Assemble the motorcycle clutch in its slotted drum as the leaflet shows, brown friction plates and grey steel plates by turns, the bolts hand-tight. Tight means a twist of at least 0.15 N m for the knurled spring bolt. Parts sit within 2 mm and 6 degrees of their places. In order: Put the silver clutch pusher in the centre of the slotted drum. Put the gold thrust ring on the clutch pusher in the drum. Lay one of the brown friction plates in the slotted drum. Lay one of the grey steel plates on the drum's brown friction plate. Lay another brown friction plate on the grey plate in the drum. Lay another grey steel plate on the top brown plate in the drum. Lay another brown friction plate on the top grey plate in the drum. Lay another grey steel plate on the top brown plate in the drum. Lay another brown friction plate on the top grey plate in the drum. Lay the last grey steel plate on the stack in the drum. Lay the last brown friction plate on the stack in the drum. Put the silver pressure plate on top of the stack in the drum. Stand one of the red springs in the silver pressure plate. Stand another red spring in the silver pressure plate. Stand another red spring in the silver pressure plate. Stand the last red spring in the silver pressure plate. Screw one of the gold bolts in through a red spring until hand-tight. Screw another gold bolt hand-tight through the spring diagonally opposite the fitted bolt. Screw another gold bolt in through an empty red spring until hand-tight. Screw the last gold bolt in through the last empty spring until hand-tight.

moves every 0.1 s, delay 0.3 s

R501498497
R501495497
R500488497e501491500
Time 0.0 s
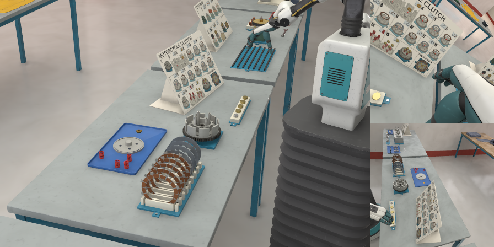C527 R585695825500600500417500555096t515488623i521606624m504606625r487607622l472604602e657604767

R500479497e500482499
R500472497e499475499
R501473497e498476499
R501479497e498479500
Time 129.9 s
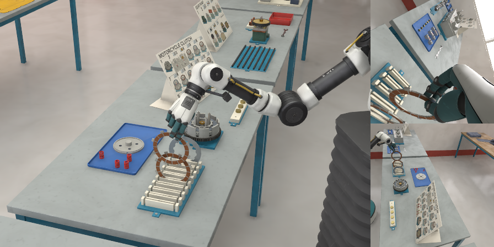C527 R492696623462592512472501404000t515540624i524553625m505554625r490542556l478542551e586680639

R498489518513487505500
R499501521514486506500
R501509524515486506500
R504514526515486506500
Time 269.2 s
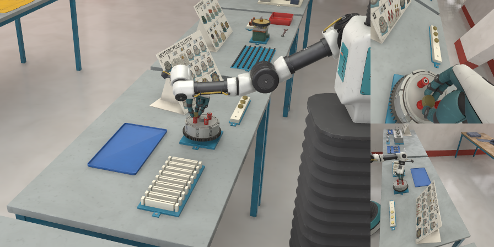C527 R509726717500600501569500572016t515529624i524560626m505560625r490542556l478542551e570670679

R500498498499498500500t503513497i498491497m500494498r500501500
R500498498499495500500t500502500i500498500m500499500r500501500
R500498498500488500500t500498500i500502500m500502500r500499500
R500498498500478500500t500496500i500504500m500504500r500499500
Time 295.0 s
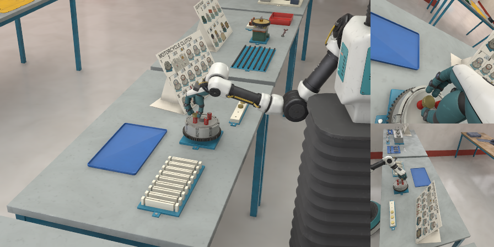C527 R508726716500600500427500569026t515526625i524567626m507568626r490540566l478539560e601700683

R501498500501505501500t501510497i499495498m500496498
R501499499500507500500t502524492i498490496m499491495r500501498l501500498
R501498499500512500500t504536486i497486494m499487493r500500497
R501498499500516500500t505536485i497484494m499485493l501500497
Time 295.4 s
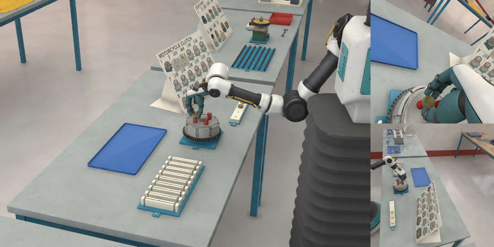C527 R508726717500600500430500571019t515526625i524560626m507561626r490540566l478539560e601700682

R501497500500518500500r500500497
R501497500500519500500r500500497l501500498
R501498500501520500500t509534485m499484492l500500498
R502498500501520500500r500500497l500500498
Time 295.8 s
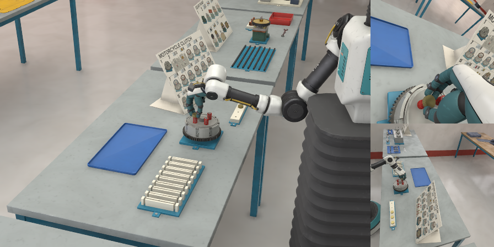C527 R508726716500600500442500582016t512530624i524560625m507562625r490540563l479539557e599699680

R502497501500520500500
R502497501500520500500t513534485m497482491r500501497l500501498
R503497501500520499500
R503497501500519499500t517534485r500501498l500501498
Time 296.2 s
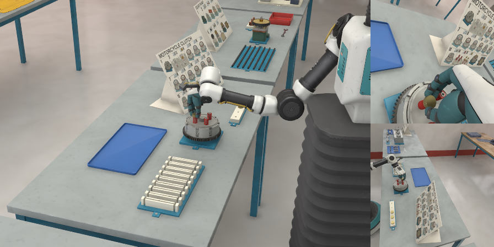C527 R508726716499600500465500594015t509530624i524558625m508563625r490540560l479540555e595696677

R503497501500513500500
Rt519534485m501484492r500501499l500501498
hold
R502497500
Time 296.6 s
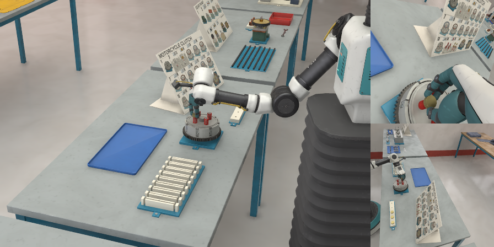C527 R508726717500600500489500599013t506531623i524558625m504561625r490541557l478541552e590693676

Rt520534485i497485493m501485493r499501499
Rt511518495i498492497m500492497r500501500
Rt499500500i499500500m499500500r500499500
Rt499498500i499502500m499502500r500499500
Rt500496500i500504500m499504500
Rt503491500i500512500m500511500r500500502l500499501
Rt507485500i501516500m501514501r500499504l500499503
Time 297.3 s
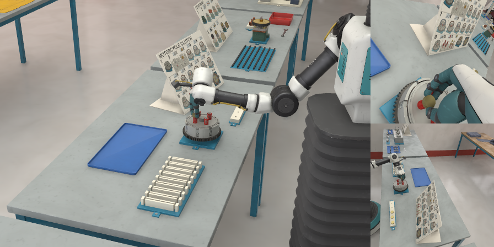C527 R509726717499600500492500600015t507530624i525559625m505561625r490542556l478542551e589692676

Rt507489500i499514500m501511500l501497504
Rt505495500i499507500m501506500r500499506l501499506
Rt502501500m501502500l500500504
Rr500500504l500500503
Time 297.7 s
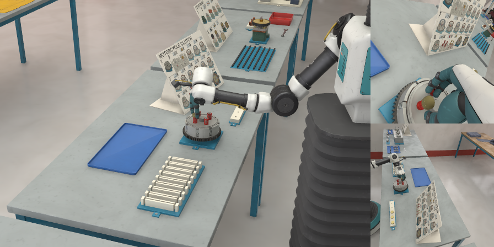C527 R509726717500600500492500600035t509521624i525570626m505571625r490541558l478541552e589692677

Rt501501500l500500502
Rr500500502
R501492499l501500502
R501482499500499500500
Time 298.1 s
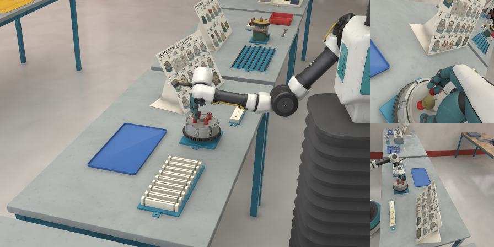C527 R509726717500600500492500600045t514516624i524577625m506577625r490540564l478539558e589692677

R502476500500496499500
R504480503499492498500
R511485511497487494500
R520485523494484488500
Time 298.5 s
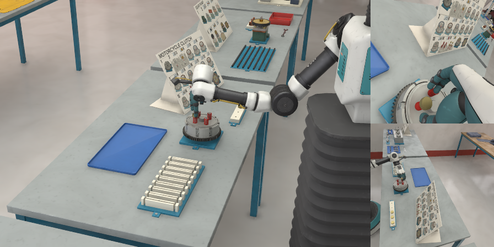C527 R509722717500600500491500600045t515517624i524577625m506577625r490540566l479539560e588691677

R528486534493483486500
R535490543494485487500
R541497548496488492500
R544502551498491497500
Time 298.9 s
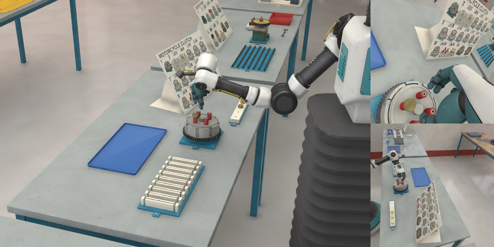C527 R514716723511599495474507596045t515517624i524577625m506577625r490540566l479539560e589692681

R545506552500493502500
R545509553502495505500
R545511553502496507500
R544513553502496508500
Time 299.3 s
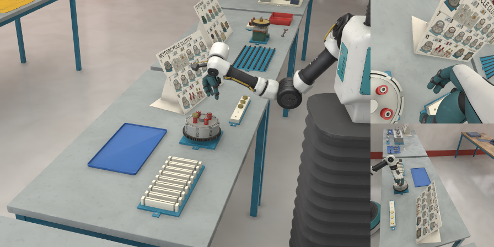C527 R530716742521598493460515591045t515517624i524577625m506577625r490540566l479539560e599695701

R541514550502496508500
R538515545502496508500
R534517539502495507500
R530520535502493507500
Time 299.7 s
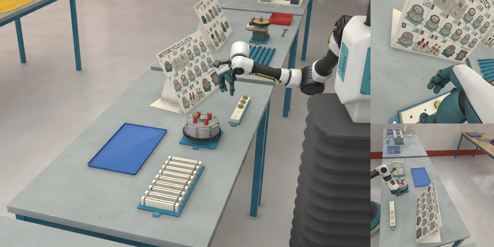C527 R546722764512599497454508588045t515517624i524577625m506577625r490540566l479539560e626693727

R526524531501491506500
R518524521500491504500
R510521512500492502500
R503512504
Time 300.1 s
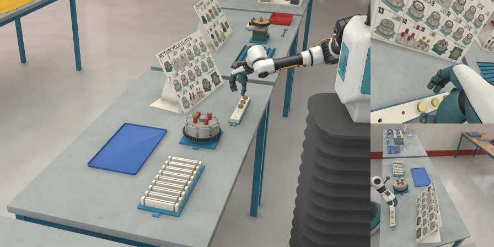C527 R559730780503600500446502584045t515517624i524577625m506577625r490540566l479539560e650670749

R501504501
R500499499501499500500
R500499499
hold
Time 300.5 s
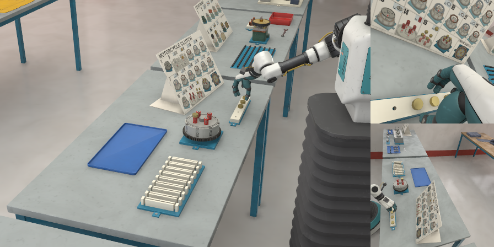C527 R563737785500600500439500579045t515517624i524577625m506577625r490540566l479539560e655663752

hold
R499507500t500504501i500495500m500495500
R499515499
R498520499499501500500t500505500i500495500m500495500
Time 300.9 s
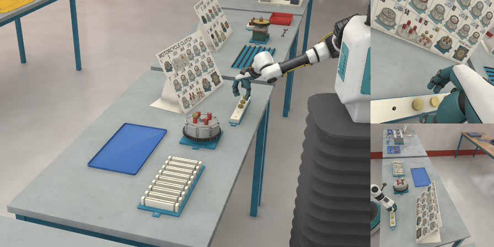C527 R563737785500600500438500579045t515517624i524577625m506577625r490540566l479539560e655664752

R498519499t500505500i500495500m500495500
R499517499t500505500i500495500m500495500
R500514498t500504500i500495500m500495500
R500508499t500505500i500494500m500495500
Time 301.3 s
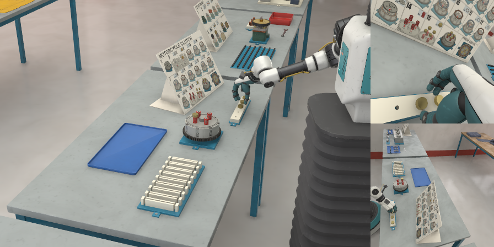C527 R562743785500600500439501579036t515521625i524572626m506572625r490540566l479539560e654672747

Rt500505500i500495500m500495500
R500499499t500505500i500499500m500495500
Rt500505500m500495500
Rt500501499i500498499m500499499
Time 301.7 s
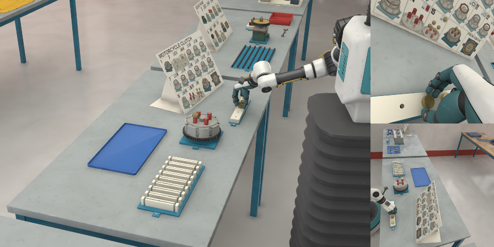C527 R562748785500600500439500579025t515526625i524566626m506565625r490540566l479539560e653679742

Rt501508498i499495499m500496498r500500499l500500499
Rt501514496i499492498m500493497r500500497l500500497
hold
Rt501514496r500500497l501500497
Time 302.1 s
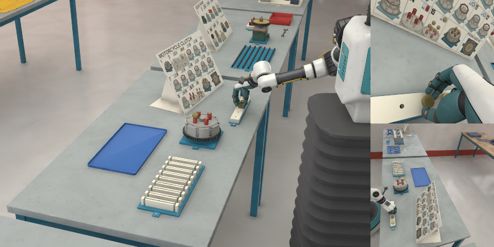C527 R562748785500600500439500579020t515528625i524564625m506563626r490540566l479539560e653679742

Rt501515495i499493498r500500497l501500497
Rm500493497r500500497
R500493499r500500497l500500498
R500483499500499500500t501515496r500500497l500500498
R499477499500495500500i499492498l500500498
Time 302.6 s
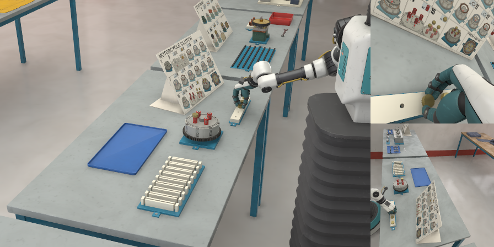C527 R562748785500600499439501579017t515530624i524563625m506562625r490540562l479539556e653679742

R497478497500490500500t501516496m499492497r500501498l500501498
R494480493499484500500t501516495
R489479488498478500500r499501499l500501499
R482478481497473500500t501517494i498491497m500492496r499501499l500501499
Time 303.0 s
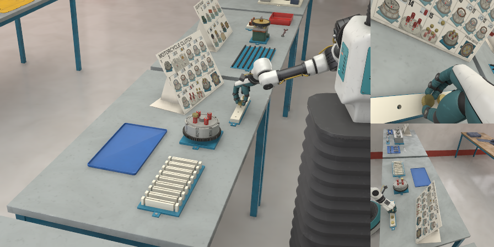C527 R562744785500600500437500578017t515530624i524563625m507562625r491539559l479539553e654674746

R474478473497470500500
R469480468496470500500
R465482464495469500500r500502499l500501499
R465484461495469500500
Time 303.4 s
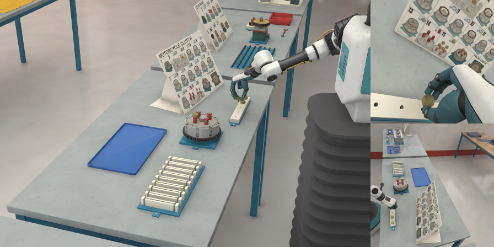C527 R558736781501600498418502558017t515530624i524563625m506562625r490541557l479541552e654659754

R465483458496468501500
R467482456498468501500
R470481455499467501500
R474481454500467502500
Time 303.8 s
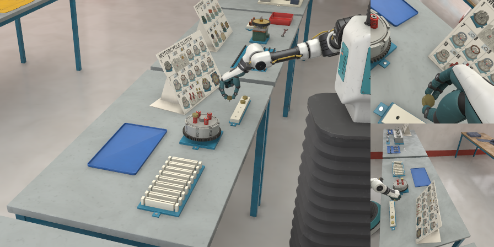C527 R546730767503600492402504520017t515530624i523562625m506562625r490542556l478542551e646665752

R477480454502468503500
R481481455503468503500
R484482456503468503500
R487486460503468503500
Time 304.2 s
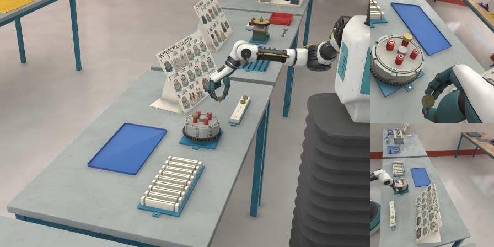C527 R534723750505600492403503476017t515530624i523562625m506562625r490543556l478542551e633677745

R489492466502469503500
R491499472501469503500
R494505480501471502500
R497508487501475501500
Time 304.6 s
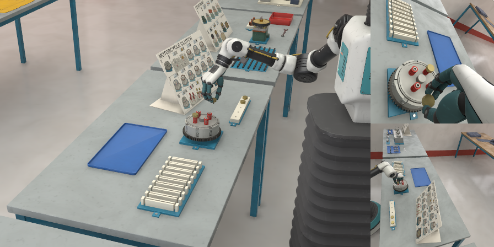C527 R527717733503600498422501437017t515530624i523562625m506562625r490543556l478542551e619684735

R499509493501481501500
R500507496500488500500
R501503498500494500500
hold
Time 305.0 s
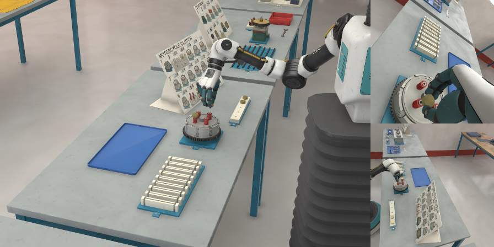C527 R524719725500600500452500412017t515530624i523562625m506562625r490543556l478542551e607686726

hold
R500501500
R500503500
R500504499
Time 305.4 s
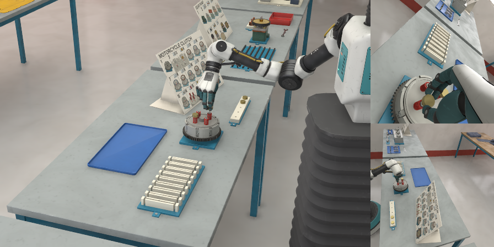C527 R524721724500600500463500407017t515530624i523562625m506562625r490543556l478542551e604686724

R500502499
R501502499
R501501499
hold
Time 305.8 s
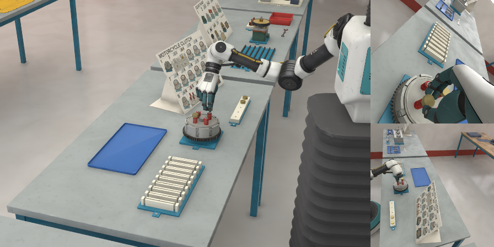C527 R523722724500600500463500407017t515530624i523562625m506562625r490543556l478542551e604686724

R501500499
hold
hold
hold
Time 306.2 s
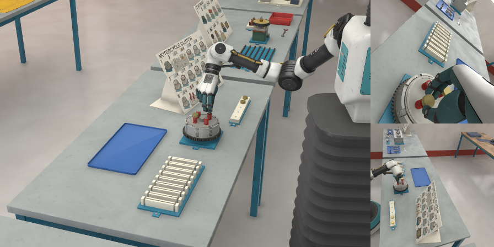C527 R523724724500600500463500407017t515530624i523562625m506562625r490543556l478542551e604687723

R501499499
R501500499
R501501499
R501501499500501500500
R501500499500505500500t502516495m499492497
